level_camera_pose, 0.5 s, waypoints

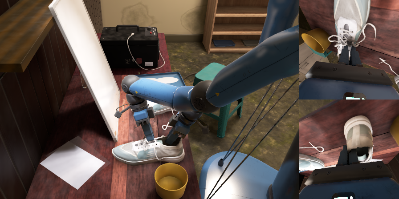R 89 767 758, -42 91 4, -13 -1 -99, 8. L 9 742 749, 32 89 -33, 6 32 94, 10. Base. Camera 825, 1 60 80, 100 -1 0
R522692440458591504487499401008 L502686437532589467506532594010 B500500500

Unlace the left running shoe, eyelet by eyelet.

R522693440459591504487499401000 L502685437532589467506532594000
